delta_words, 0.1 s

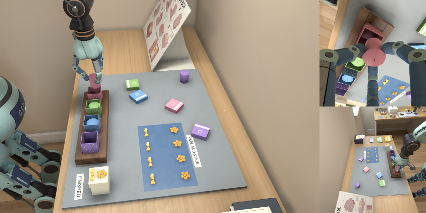R -222 543 775, 1 100 1, 99 -1 10, 33, tips 0 -22 147, 22 13 146, -22 13 146. Base. Camera 673, 1 66 75, 100 -1 0

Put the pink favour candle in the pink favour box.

R left 1 down 5 near 1 tipaway 0 close 15t500507497i492495497m508496497
